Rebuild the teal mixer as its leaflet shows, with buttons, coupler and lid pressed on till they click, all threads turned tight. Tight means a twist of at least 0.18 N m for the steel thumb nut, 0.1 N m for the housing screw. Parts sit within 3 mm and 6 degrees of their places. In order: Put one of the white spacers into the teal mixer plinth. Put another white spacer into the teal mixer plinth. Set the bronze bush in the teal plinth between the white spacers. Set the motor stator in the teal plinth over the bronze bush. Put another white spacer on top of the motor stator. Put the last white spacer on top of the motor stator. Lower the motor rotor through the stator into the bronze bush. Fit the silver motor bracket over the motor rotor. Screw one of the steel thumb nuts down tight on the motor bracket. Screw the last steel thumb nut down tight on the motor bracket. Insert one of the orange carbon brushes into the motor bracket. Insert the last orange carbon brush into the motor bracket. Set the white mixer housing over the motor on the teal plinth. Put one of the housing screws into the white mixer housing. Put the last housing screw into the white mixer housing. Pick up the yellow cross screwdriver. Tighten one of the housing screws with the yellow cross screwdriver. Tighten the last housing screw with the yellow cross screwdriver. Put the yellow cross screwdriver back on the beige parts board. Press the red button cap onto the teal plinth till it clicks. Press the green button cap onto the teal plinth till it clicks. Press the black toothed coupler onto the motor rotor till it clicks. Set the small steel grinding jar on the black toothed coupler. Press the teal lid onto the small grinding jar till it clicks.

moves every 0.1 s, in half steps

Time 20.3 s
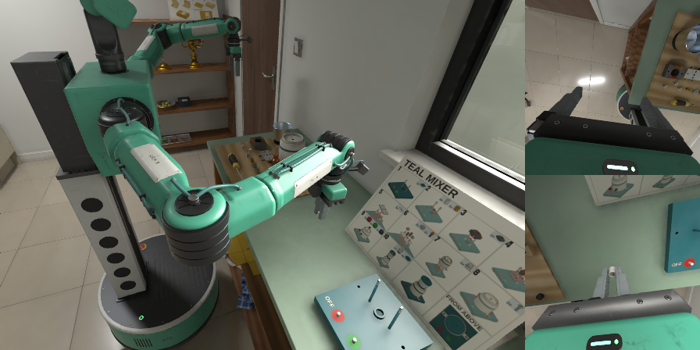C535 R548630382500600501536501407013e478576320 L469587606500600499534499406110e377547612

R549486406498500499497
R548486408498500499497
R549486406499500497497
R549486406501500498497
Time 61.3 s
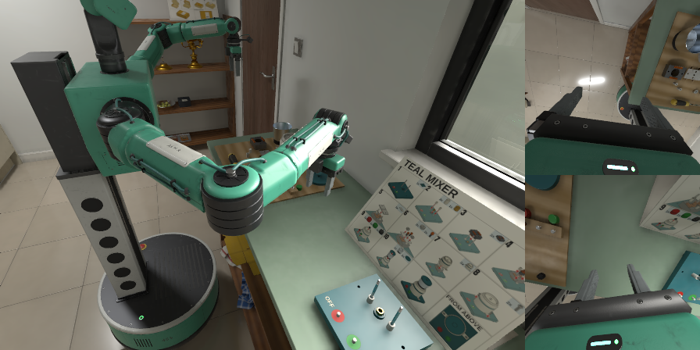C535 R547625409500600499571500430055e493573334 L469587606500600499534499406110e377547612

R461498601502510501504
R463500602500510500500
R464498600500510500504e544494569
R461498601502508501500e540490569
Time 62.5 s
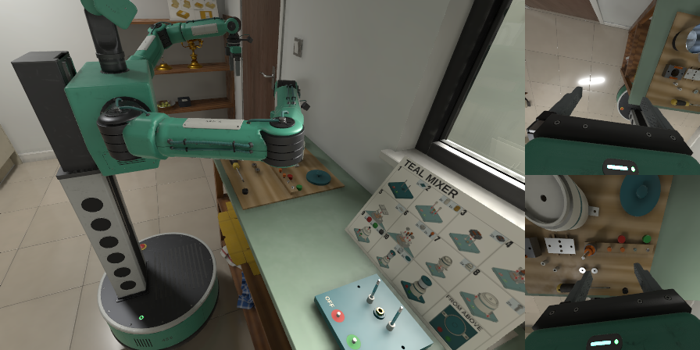C535 R523625478499600499554500416079e516571385 L469587606500600499534499406110e376546612

R461500597503510499504
R462496599500510500500
R462498599500510500504
R462498599500510500500
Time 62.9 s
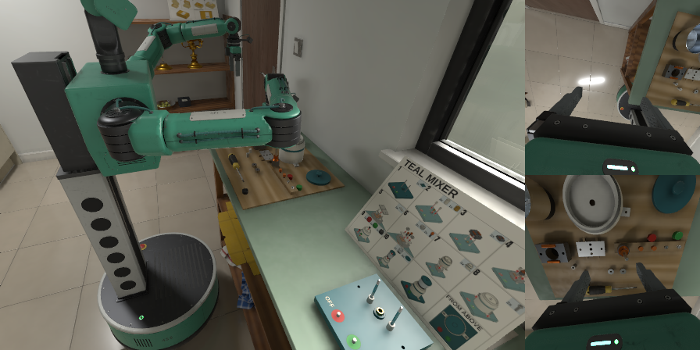C535 R515625500500600499547500412087e516571408 L469587606500600499534499406110e376547612

R460498598503508499504e484498599
R460498598503508499500e478494598
R463500598500510500504
R463504598500510500500
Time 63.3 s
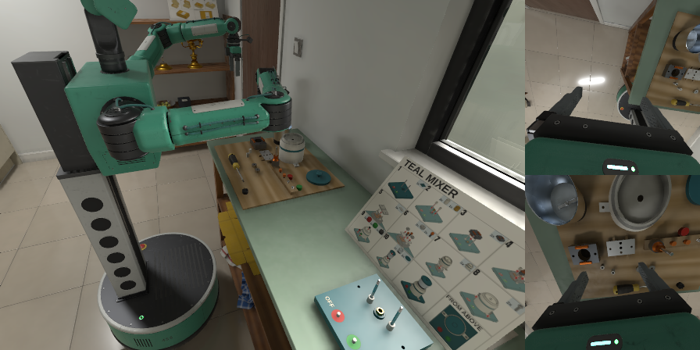C535 R507625523499600499541499409095e512570430 L469587606500600499534499406110e376547612

R464518590503508499503
R471540573503508499500
R480560548
R490572524e483536534
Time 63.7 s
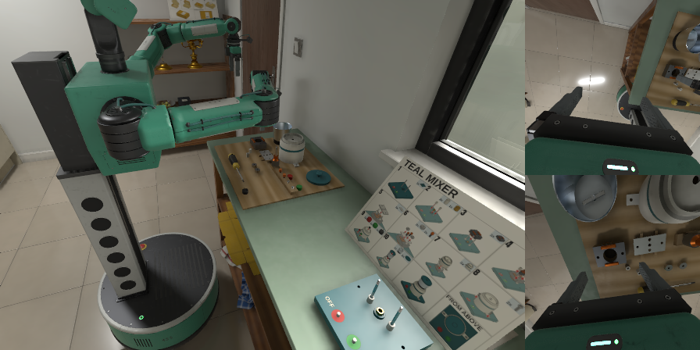C535 R501634540499600499536500407098e505576447 L469587606500600499534499406110e377547612

R496564507
R500546500
R499526497
hold
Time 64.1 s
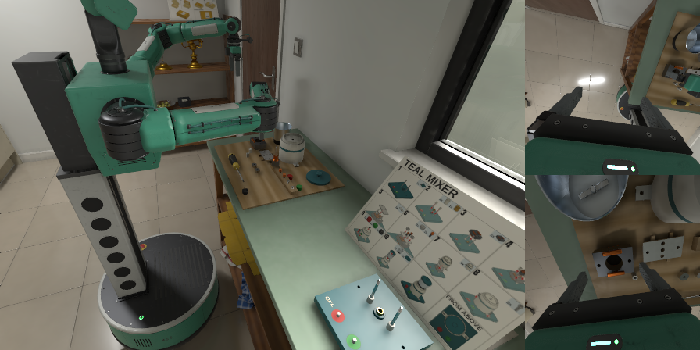C535 R500645541500600500536500407098e504581448 L469587606500600499534499406110e377547612

hold
hold
hold
R500498496
R501498494
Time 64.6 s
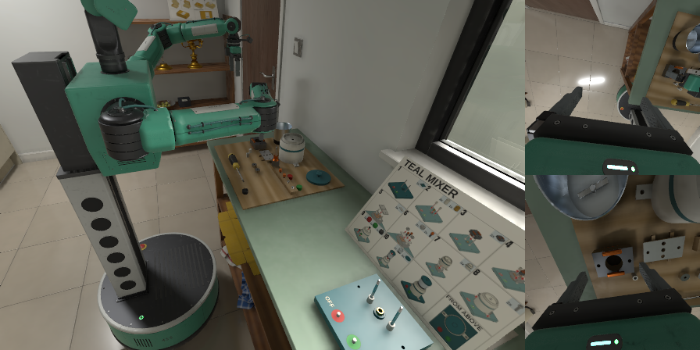C535 R500645541500600500536500407098e504581448 L469587606500600499534499406110e377547612

hold
hold
R499498497
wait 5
R501514498
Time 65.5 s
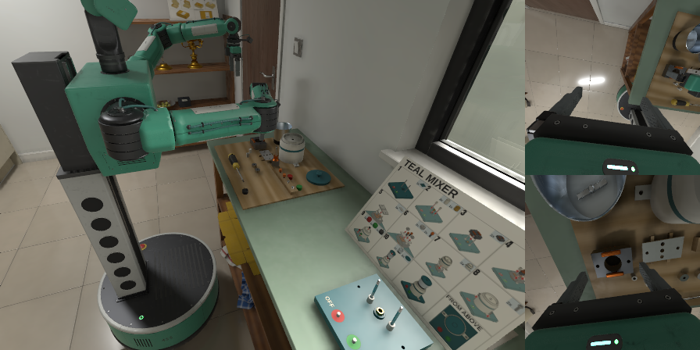C535 R501645541500600500536500407098e504581448 L469587606500600499534499406110e377547612

R504532497500502500500
R501542498
R499544497
R499538497
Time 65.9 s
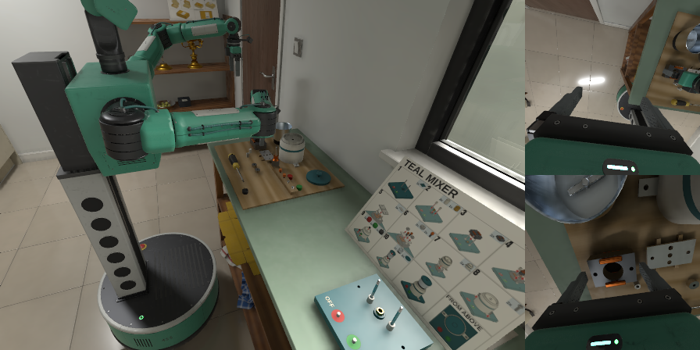C535 R501654541499600500535500406098e503587448 L469587606500600499534499406110e377547612

R499528497
R499514497e496504504
hold
R499496497501500498500
